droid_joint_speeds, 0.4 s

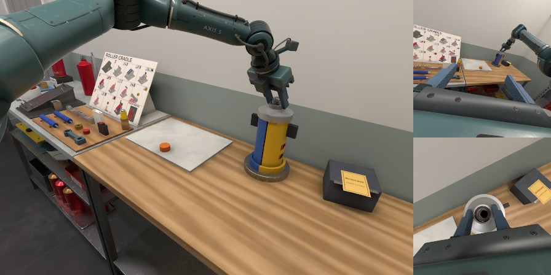R joints 114 35 99 72 -94 -48 137, 273 -819 237, 18 -52 -84, -93 -36 2, 42. L joints 23 34 -4 117 -71 68 -37, 425 114 326, 18 -98 -7, -98 -18 9, 110. Torso joints 407. Base. Camera -275 -433 461, 84 -26 -48, -29 -96 2

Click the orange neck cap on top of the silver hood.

[0.01, -0.01, -0.01, 0.02, 0.00, 0.00, -0.01, 0.43, 0.00, 0.00, 0.01, 0.00, 0.00, 0.00, 0.00, 0.00, 0.000, 0.000, 0.000, 0.000]
